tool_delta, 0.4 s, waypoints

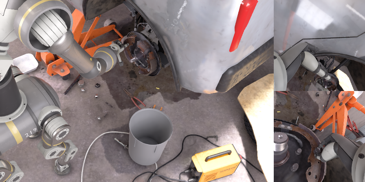R -1 1407 1402, 75 12 65, -55 66 51, 4, tips 12 29 103, 13 53 104, 6 37 59, -8 34 53, -18 33 48. L -267 1065 1418, 94 26 -24, -24 -3 -97, 81, tips 13 10 103, 18 -89 104, 3 -89 105, -11 -90 102, -24 -88 86. Camera 1915, 3 79 61, 100 -4 0

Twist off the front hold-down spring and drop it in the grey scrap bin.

R501500499500500498496t502516494i503481493m500500495r500500496l500501497 L500500500
